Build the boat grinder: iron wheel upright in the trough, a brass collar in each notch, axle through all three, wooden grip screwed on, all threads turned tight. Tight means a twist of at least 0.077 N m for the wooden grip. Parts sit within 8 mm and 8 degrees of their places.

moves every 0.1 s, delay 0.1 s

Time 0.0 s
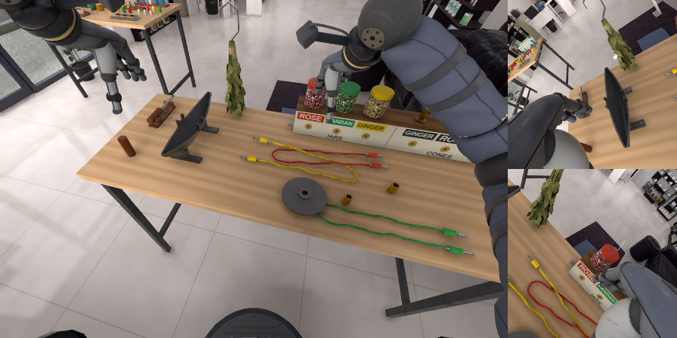C550 R539572363500600500501500600096t515488623i521606624m504606625r487607622l472604602e600565305 L435557350500600500499500400096t515512623i521394624m504394625r487393622l472396602e375547287

hold
Lm500502500
Li498500500m500519499r500511501l500502501
Li496500500m500544485r500542494l502524507
Li495500500m501556462r502564467l506554496
Lm502542456r503552448l507562468
Li498500500m502519468r502524453l504539454
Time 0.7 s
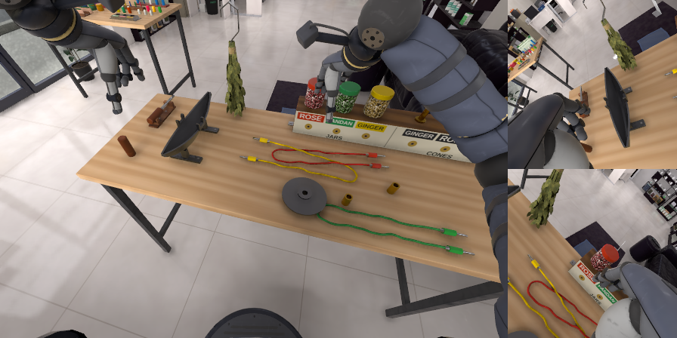C550 R539572363500600500501500600096t515488623i521606624m504606625r487607622l472604602e600565305 L435557350500600500499500400076t515512623i517395624m505447600r488449604l476436606e375547287

Ll502512462
Lm501501494r500500493
Lt500499500i500501500m500500495r500500497
R500491500e501490501 L507503499501503501500t500491501i500509501l500500498
R500477500e502477502 L519509498503508501500t500487501i500512501
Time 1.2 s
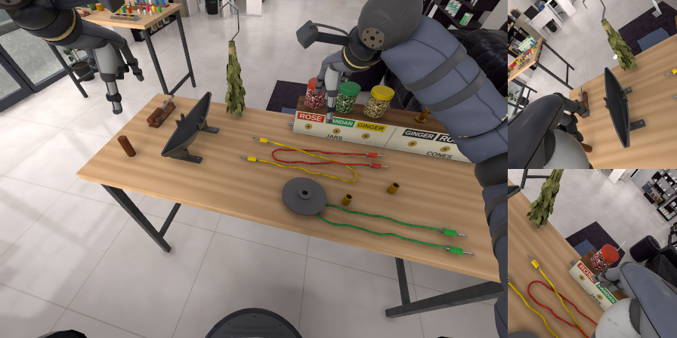C550 R539572363500600500501500600096t515488623i521606624m504606625r487607622l472604602e600565305 L436558350500600500498500400070t515511623i516396624m506457575r490460567l479461561e375547287

R500467499e502468502 L530515496504513502500t500485501i500515501
R500464499 L537518496505516503500t500487500i500514500
R500474500e500472500 L541519496506517503500t500494501i500506501
R500489500 L542521496506518503500t501480499i501520499m500500498r500500498l501500498
L542520495505518503500t500493500i500506500m500500499r500500499l501500500
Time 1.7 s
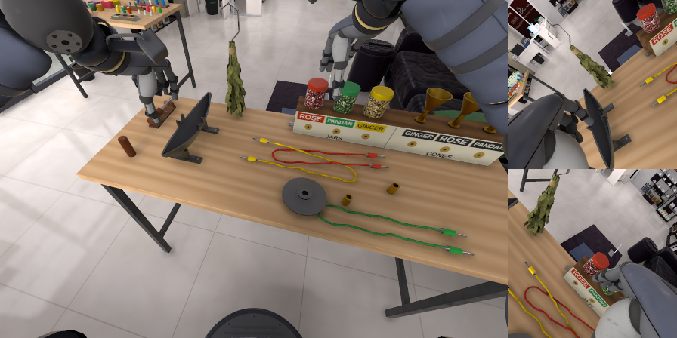C550 R539558363500600500501500600096t515488623i521606624m504606625r487607622l472604602e600551306 L454566348496599510472508404042t515493625i516415626m506457574r490460566l478461560e378551292

R501500500 L543520495505518503500t501480497i501519497m500500498r500500498l501500498
L542521495506518503500t499506500i499492500m500500501r500500501l500500501
L541521495506518503500
L541520495506518503500m500500502e518509515
L542520495506518503500
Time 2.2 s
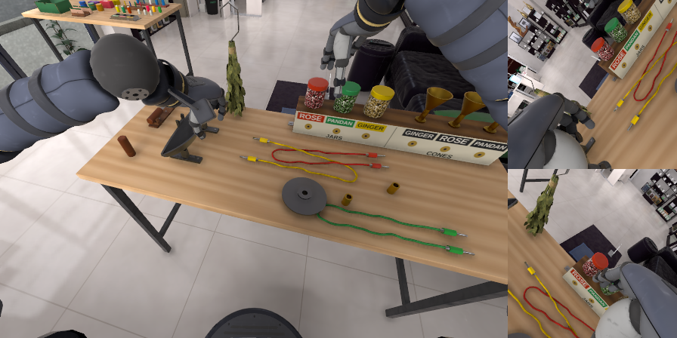C550 R539557363500600500501500600096t515488623i521606624m504606625r487607622l472604602e600549306 L474576346495598520444514418030t515484624i515422625m506457573r490460565l479461559e387557301

L542520495506518503500
L541521496506518502500i500499500
L541520496506518502500
L541520496506518503500
L541520495506518503500
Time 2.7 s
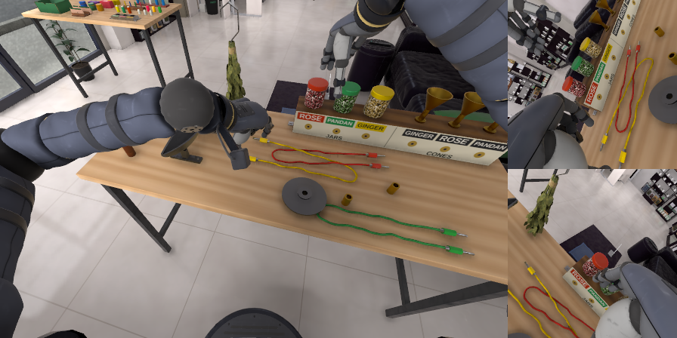C550 R539557363500600500501500600096t515488623i521606624m504606625r487607622l472604602e600549305 L499588344499594533417518446037t515489624i515417625m506457574r490460566l479461560e399563309

L541521495505518503500e525508511
L541520495506518503500e526505511
L540520496506518503500
L540520496506518503500
L540520496506518503500
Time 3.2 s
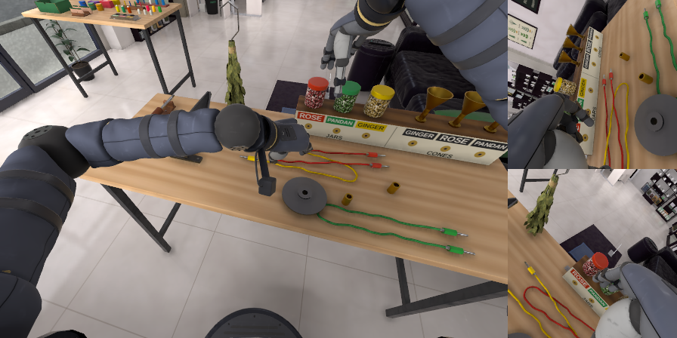C550 R539557363500600500501500600096t515488623i521606624m504606625r487607622l472604602e600549306 L519598343504591541404516475037t515489624i515417625m506456574r490460566l479461560e414567315

L541521495505518502500
L541521495505518502500
L540520496506518503500
L540520496506518503500
L540520496506518503500
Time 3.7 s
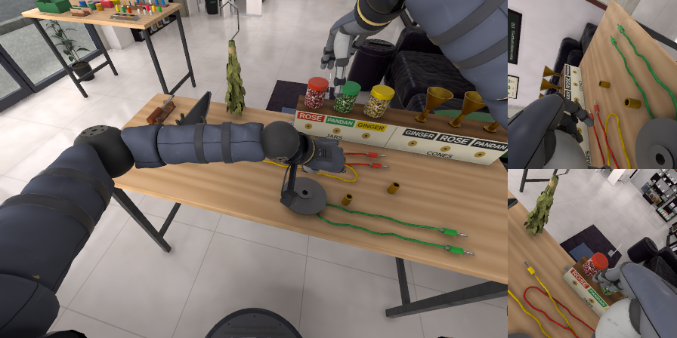C550 R539557363500600500501500600096t515488623i521606624m504606625r487607622l472604602e600549306 L544610341515586548401510514037t515489624i515417625m506456574r490460566l479461560e431570319

L540520496506518503500e538496501
L540521496506518503500e538500498
L540523496506518503500e541513493
L531524497504514502500e533519491
L517523498502508501500e520514493
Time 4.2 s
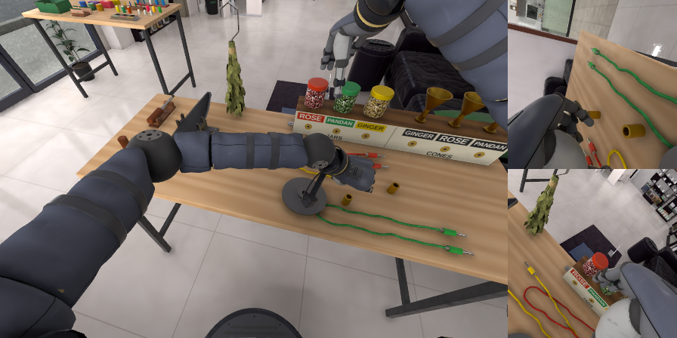C550 R539557363500600500501500600096t515488623i521606624m504606625r487607622l472604602e600549306 L564621339525583550410502543037t515489624i515417625m506456574r490460566l479461560e452572318

L506517499502504500500
hold
L499501500
hold
Lt500499500i500501500
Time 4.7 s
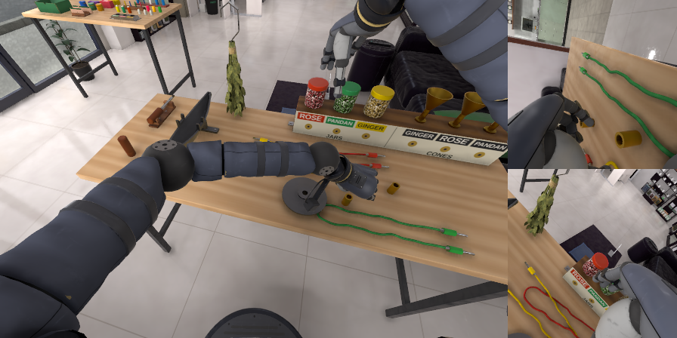C550 R539557363500600500501500600096t515488623i521606624m504606625r487607622l472604602e601549306 L569628338529582550413500550037t515489624i515417625m506456574r490460566l479461560e458576316

L500507500t500495500i500505500e500509497
L500518500e501522492
L500523499t500496500i500505500
L500520499t500496500i500505500
L499515500i500505500
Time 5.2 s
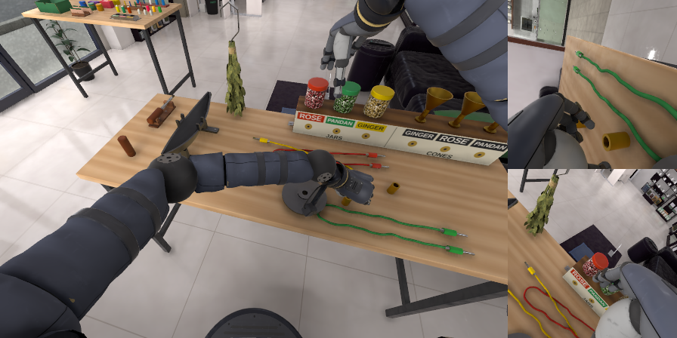C550 R539557363500600500501500600096t515488623i521606624m504606625r487607622l472604602e600549305 L569635338529582550413500550030t515485624i515422625m506456574r490460566l479461560e458582314

L500509500t500496500i500505500
L500505500t500496500i500505500
Lt500496500i500505500
Lt500496500i500505500
Lt500496500i500505500
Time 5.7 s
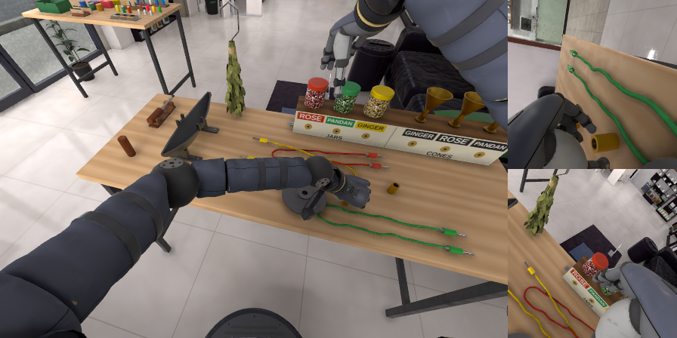C550 R539557363500600500501500600096t515488623i521606624m504606625r487607622l472604602e600549306 L569639338529582550413500550021t515479624i515430625m506457574r490460566l479461560e459585312

Lt500495500i500505500
Lt500495500i500505500
Lt500495500i500505500
Lt500495500i500505500
L500497500t500495500i500501500
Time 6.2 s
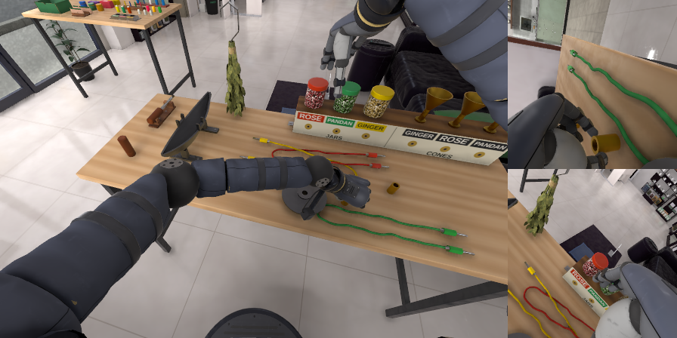C550 R539557363500600500501500600096t515488623i521606624m504606625r487607622l472604602e600549306 L569639338529582550413500550011t515473625i515436626m506457574r490460566l479461560e459585312

L500493500t500495498i500506498m500500499l500500499
L500487500t501488496i502513495m500500497r500499498l501500498
L500481500t501483494i503520493r500500497l501500497
L499472499t501482495m500500497
L499463499m500500497r500500497l501500497
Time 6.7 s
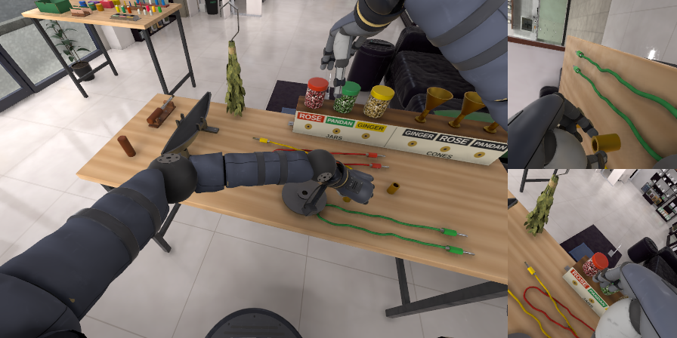C550 R539557363500600500501500600096t515488623i521606624m504606625r487607622l472604602e600549305 L569632338529582550413500550009t515471624i515438625m506456572r490460564l479461557e458582313

L490459501498498499500i503517494m500500497r500500497
L475461504496496499500t501482494m500500497l501500498
L460468507494495499500m500500497r500500497l500500498e460485509
L451477508492494498500e453489506
L446484509491493498500m500500497r500499497l500500498
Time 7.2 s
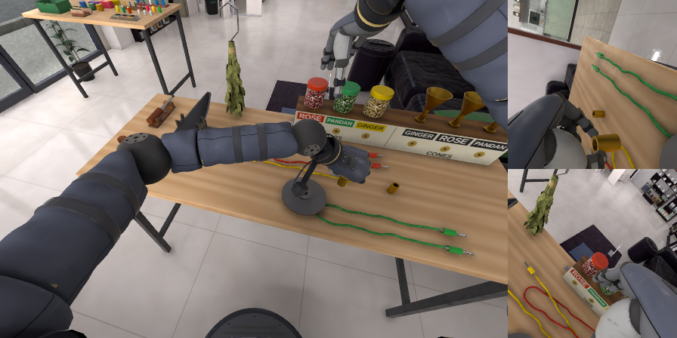C550 R539557363500600500501500600096t515488623i521606624m504606625r487607622l472604602e600549306 L559614340527584547411503546009t515471624i516438625m506456568r490460560l479461555e447574318

L445485509492493498500
L445485508492493498500m500500497l500499498
L445486508491493498500
L445486509491492498500m500499498r500499499
L445486509492492498500e454493485
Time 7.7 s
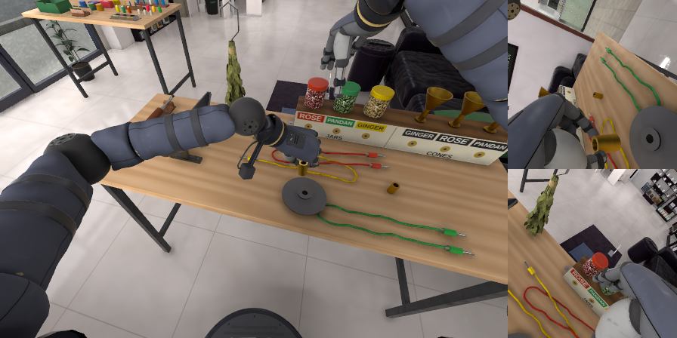C550 R539557363500600500501500600096t515488623i521606624m504606625r487607622l472604602e600549306 L527605344526590536406514531009t515471624i516438625m507456564r490459557l479460552e419572316

L446486509492493498500l500499499
L446485509492493498500r499499499
L446486509491493498500
L446486509491493498500
L446486509491493498500e467492477
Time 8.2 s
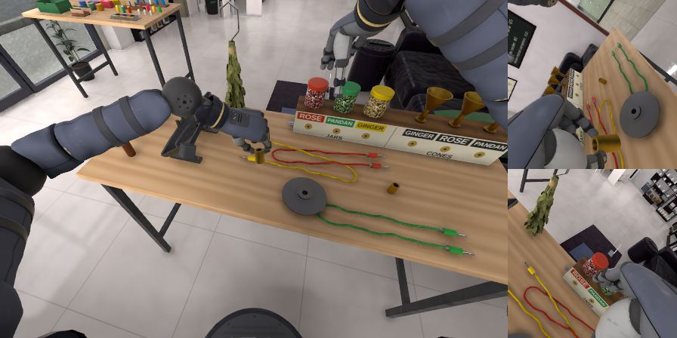C550 R539557363500600500501500600096t515488623i521606624m504606625r487607622l472604602e600549306 L498597349525593526404522515009t515471624i516438625m507455563r490458556l478459551e396569306

L446485509492493499500
L446484509492493499500
L446486508492493498500
L446486509492493498500
L446486509492493498500e483491482
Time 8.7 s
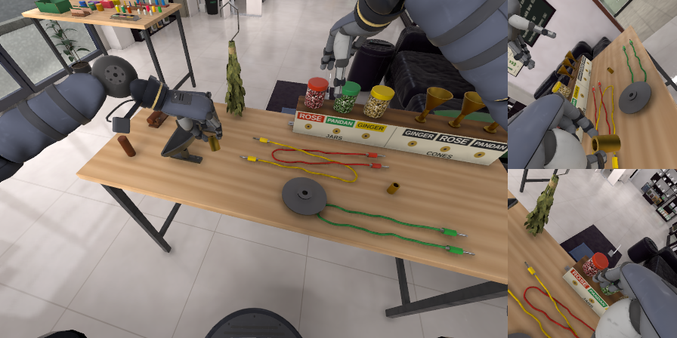C550 R539557363500600500501500600096t515488623i521606624m504606625r487607622l472604602e600549306 L468590353526595516404527498009t515471624i516438625m507455563r490458556l478459551e381566293

L452487508492494498500e486492484
L463489506494495499500e490493488
L478494503496497500500
L492498501
hold
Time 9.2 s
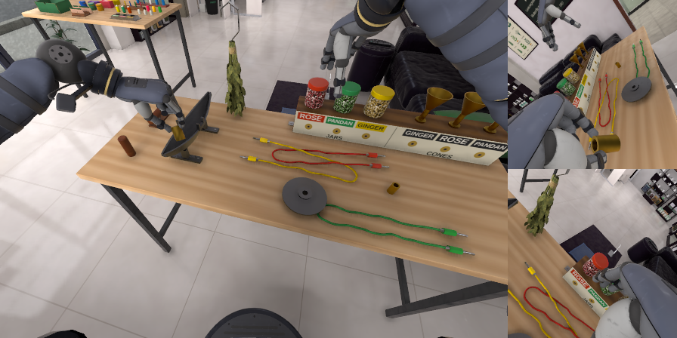C550 R539557363500600500501500600096t515488623i521606624m504606625r487607622l472604602e601549306 L449585356528596508405528487009t515471624i516438625m507455563r490458556l478459551e374563286

L501500500
hold
B500500502
B500500509
B500500519
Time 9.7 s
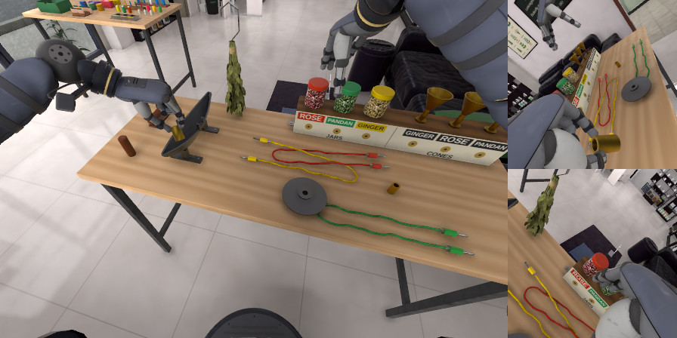C550 R539557363500600500501500600096t515488623i521606624m504606625r487607622l472604602e600549305 L449585356527596508405528487009t515471624i516438625m507455563r490458556l478459551e374563286

B500500528
R497500500 L498500500 B500500537
L498499499 B500500545
L498499499 B500500552
B500500559
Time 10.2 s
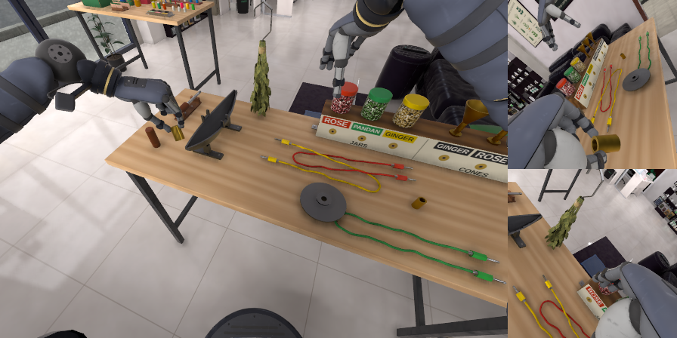C550 R538557363500600500501500600096t515488623i521606624m504606625r487607622l472604602e600549306 L449585356527596508405528487009t515471624i516438625m507455563r490458556l478459551e374563285

B500500565
R499499500 L499500499500499500500 B500500571
Lt503482495r500499500l500499500 B500500575
B500500578
B500500580
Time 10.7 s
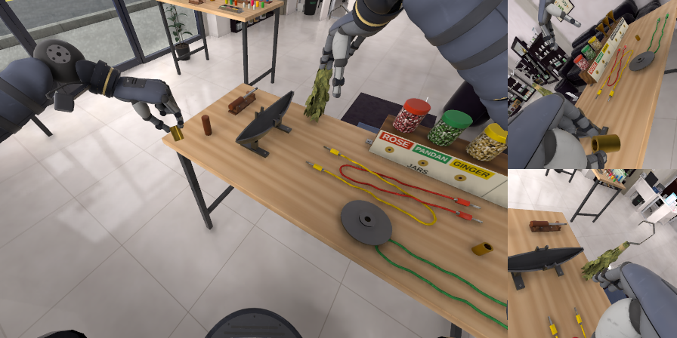C550 R538557363500600500501500600096t515488623i521606624m504606625r487607622l472604602e602549303 L448585356527596508405528486009t515471624i516438625m507455563r490457556l478458551e376563289

R500500499 B500500582
B500500583
B500500583
B500500581
B500500578
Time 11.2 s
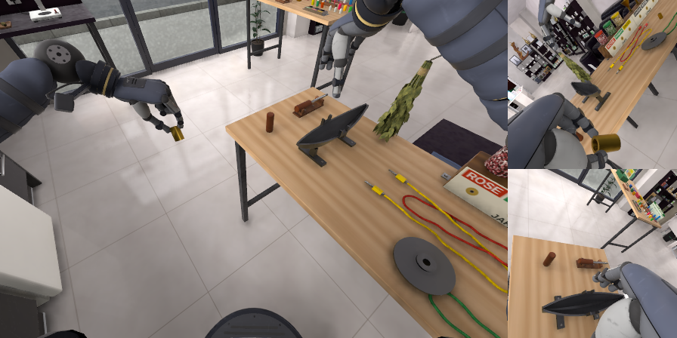C550 R538557363500600500501500600096t515488623i521606624m504606625r487607622l472604602e603549302 L448585356527596508405528486009t516471624i516438625m507455563r490457556l478458551e376563289

B500500574
B500500570
B500500564
Lt501482495 B500500557
R501499499 L501499500 B500500550
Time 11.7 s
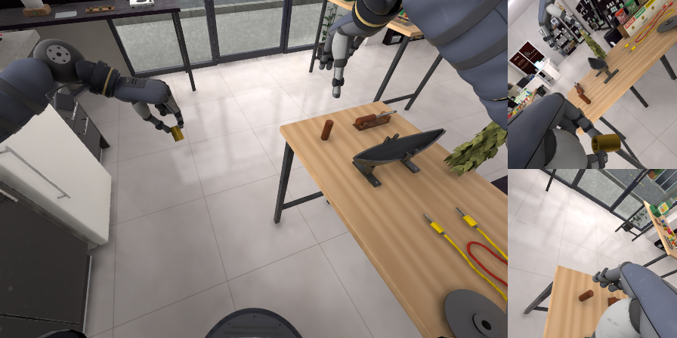C550 R538557363500600500501500600096t515488623i521606624m504606625r487607622l472604602e602549304 L448585356527596508405528486009t516471624i516438625m507455563r490457556l478458551e376563288

B500500543
R502500499 B500500535
B500500526
L502500500 B500500516
R502500500 L503500500500501500500 B500500507
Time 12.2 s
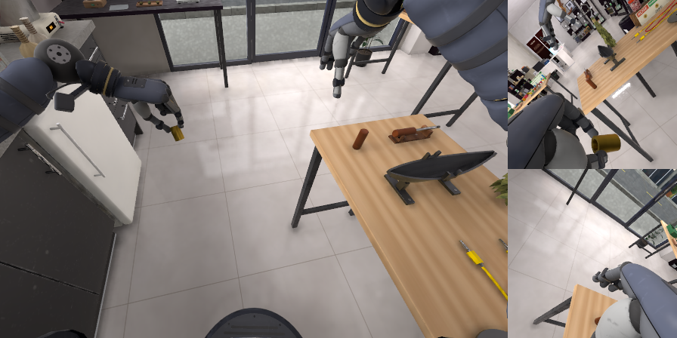C550 R538557363500600500501500600096t515488623i521606624m504606625r487607622l472604602e601549305 L448585356527596508405528486009t516471624i516438625m507455563r490457556l478458551e375563286

L502500500 B504500502
B512500500
B522500499
B532500499
B541500500
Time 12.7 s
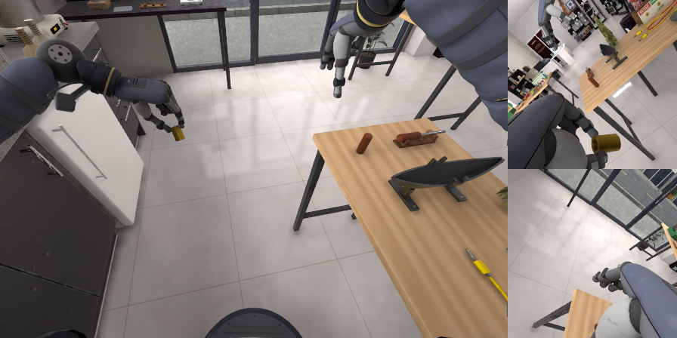C550 R539557363500600500501500600096t515488623i521606624m504606625r487607622l472604602e600549307 L449584356527596508405528487009t516471624i516438625m507455563r490457556l478458551e374563287

B549500500
Lt500482495 B555500500
B561500500
B565500500
B567500500
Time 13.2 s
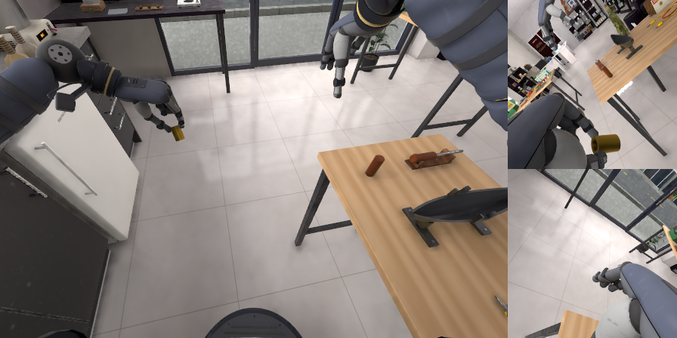C550 R539557363500600500501500600096t515488623i521606624m504606625r487607622l472604602e600549303 L449584356527596508405528487009t515471624i516438625m507455563r490457556l478458551e374563283

B568500500
B567500500
B565500500
B561500500
B556500500
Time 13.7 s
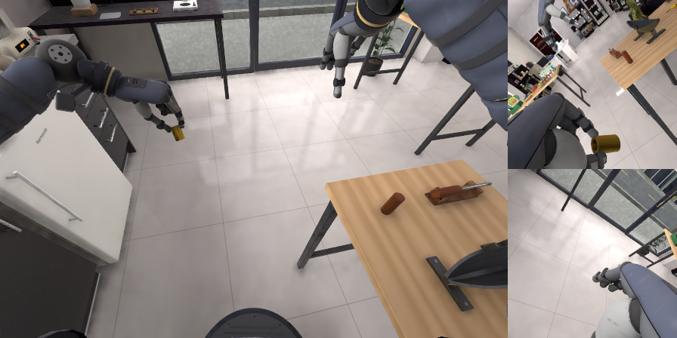C550 R539557363500600500501500600096t515488623i521606624m504606625r487607622l472604602e600549302 L449585356527596507405528487009t514471624i516438625m507455563r490457556l478458551e374563282

B549500500
B542500500
B533500500
B523500500
B513500500
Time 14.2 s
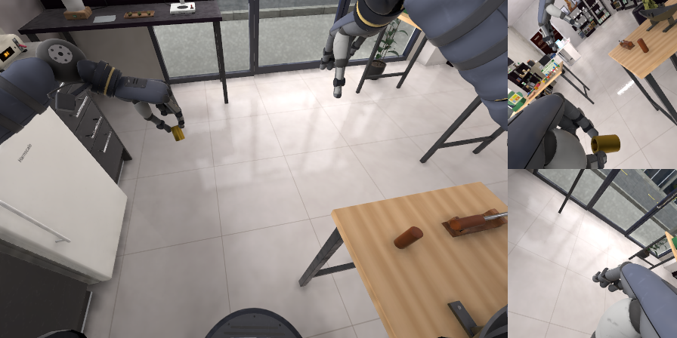C550 R539558363500600499501501600096t515488623i521606624m504606625r487607622l472604602e600549303 L449585356527596507405528487009t514471624i516438625m507455563r490457556l478458551e374563283

B505500499
B500500495
Lt503482494 B499500487
B500500478
R502501501 L502500501 B500500469
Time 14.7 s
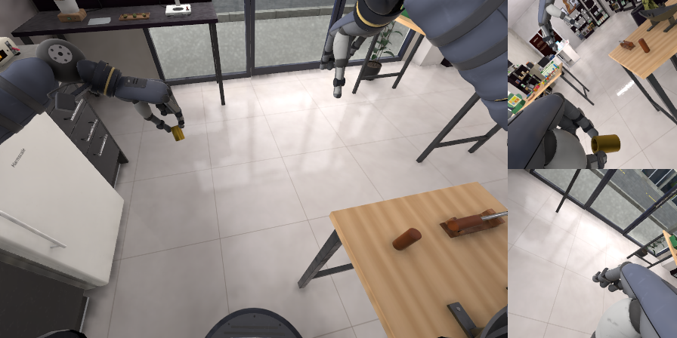C550 R539557363500600500501500600096t515488623i521606624m504606625r487607622l472604602e600549307 L449585356528596508405528487009t515471624i516438625m507455563r490457556l478458551e374563285

R503501501 B500500462
L502499500 B500500455
B500500449
L501499499 B500500443
L501500500 B500500438
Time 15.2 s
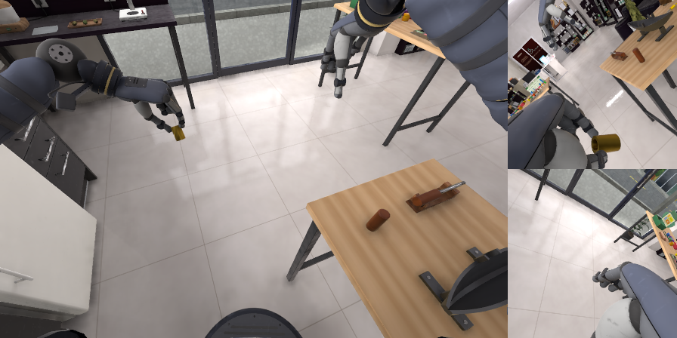C550 R539557363500600500501500600096t515488623i521606624m504606625r487607622l472604602e599549308 L449585356527596508405528487009t516471624i516438625m507455563r490457556l478458551e373563283

R501500500 B500500433
R502500500 B500500428
B500500424
L501499499 B500500420
B500500418
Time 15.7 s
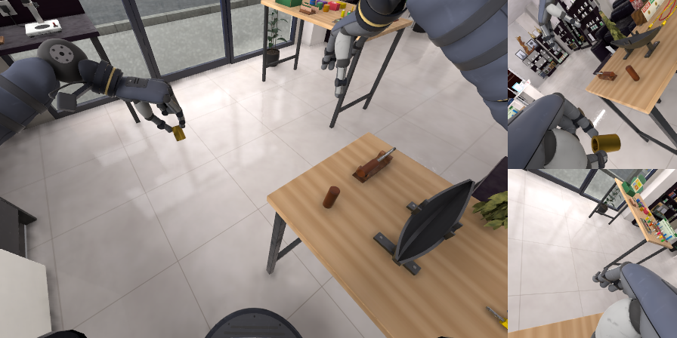C550 R539557363500600500501500600096t515488623i521606624m504606625r487607622l472604602e601549305 L449585356527596507405528487009t516471624i516438625m507455563r490457556l478458551e375563286

B500500417
B500500416
B500500416
B500500416
B500500418
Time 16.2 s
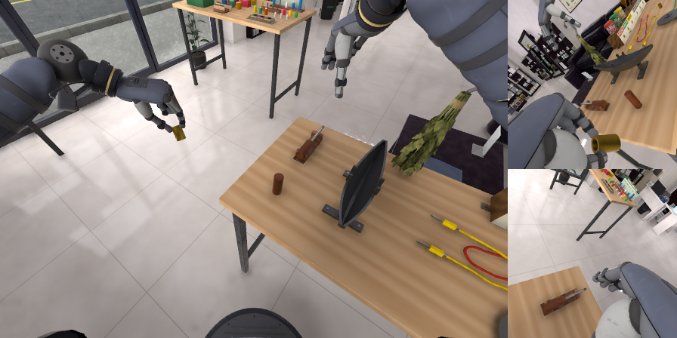C550 R539557363500600500501500600096t515488623i521606624m504606625r487607622l472604602e598549308 L449585356527596507405528487009t516471624i516438625m507455563r490457556l478458551e373563282

Lt501482495 B500500420
B500500423
B500500427
B500500432
B500500437
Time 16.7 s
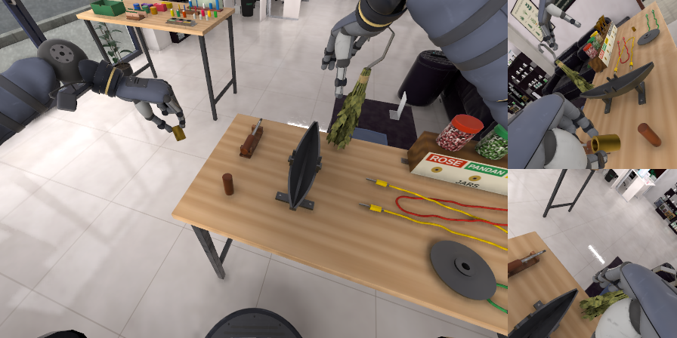C550 R539557363500600500501500600096t515488623i521606624m504606625r487607622l472604602e599549308 L449585356527596507405528487009t515471624i516438625m507455563r490457556l478458551e373563283

B500500442
B500500448
R499500499 B500500455
B500500463
L498499499 B500500470
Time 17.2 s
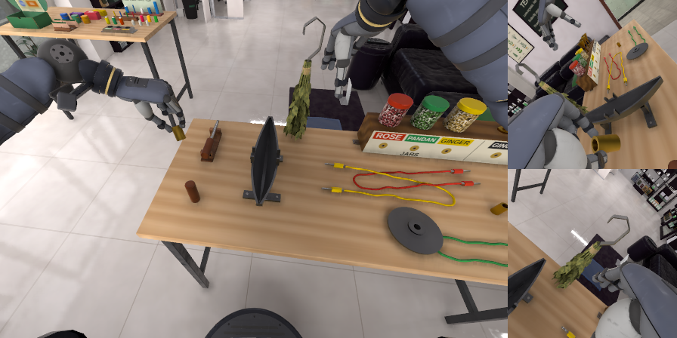C550 R539557363500600500501500600096t515488623i521606624m504606625r487607622l472604602e599549307 L449585356527596507405528487009t515471624i516438625m507455563r490457556l478458551e373563284

R498499500 B500500478
B500500485
R498500500 L499500500
R499500500
hold
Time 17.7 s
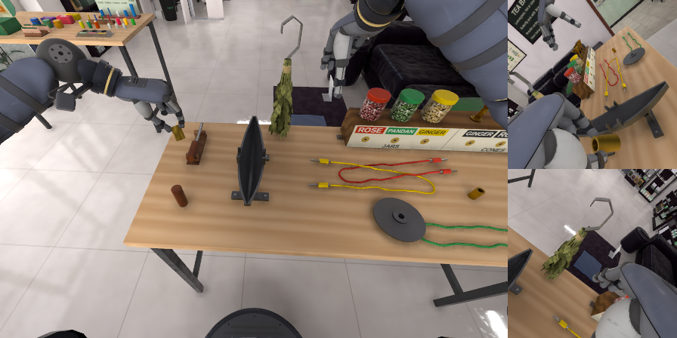C550 R539557363500600500501500600096t515488623i521606624m504606625r487607622l472604602e600549305 L449584356527596508405528487009t515471624i516438625m507455563r490457556l478458551e374563286

hold
hold
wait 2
R499501499500500501500
R498503498499500503500
R497505497497500506500
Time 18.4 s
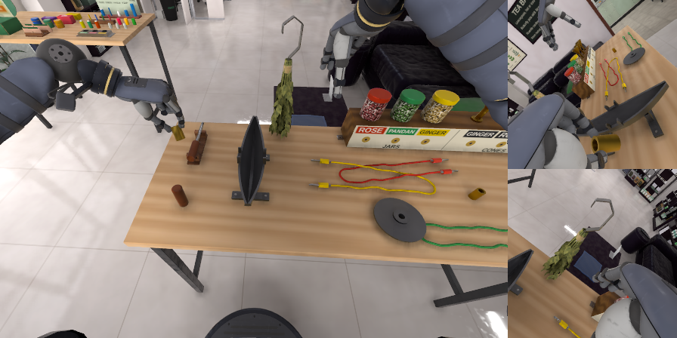C550 R538557363499600500501500600096t515488623i521606624m504606625r487607622l472604602e601549305 L449585356527596508405528487009t515471624i516438625m507455563r490457556l478458551e374563286

R495506496496500508500e506505496
R493508495495500511500e506506496
R491509493494500514500e507508495
R490509491492500516500e509511493
R489508489490501519500e510511492
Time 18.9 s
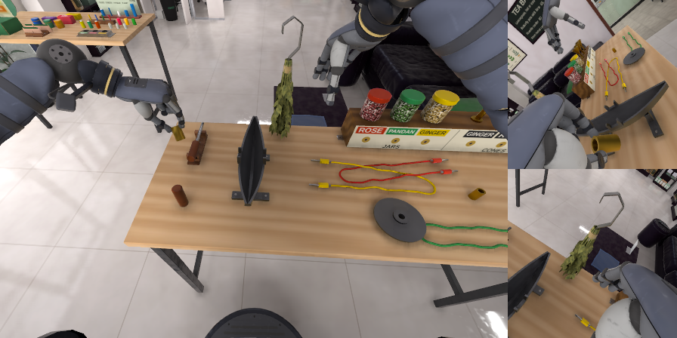C550 R534561360482598492500508600096t515488623i521606624m504606625r487607622l472604602e603553304 L449584356527596508405528487009t515471624i516438625m507455563r490457556l478458551e374563286

R487507487489502522500e510514491
R487505485487503524500e512515489
R487500483485504526500e513515487
R488496482483505528500e513516486
R487491482481506530500e513516485
